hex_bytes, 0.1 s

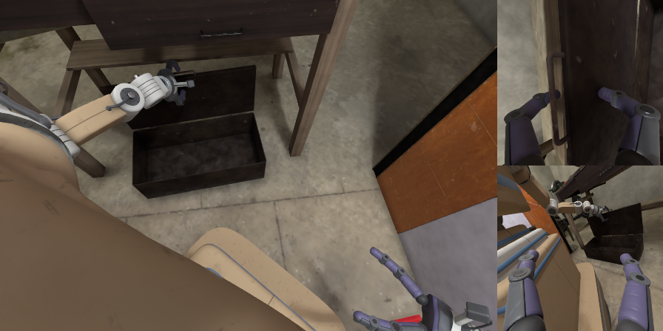R 223 500 14, -83 7 56, 53 43 73, 126, tips 0 -74 146, 0 74 147. L -229 611 630, 11 61 78, 13 77 -62, 57, tips 0 35 137, 0 -38 139. Camera 980, 0 89 45, 100 0 0

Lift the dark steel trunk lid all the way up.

8008008008008008000008008008008008008007F37D18458157FE80989F800800800800800800
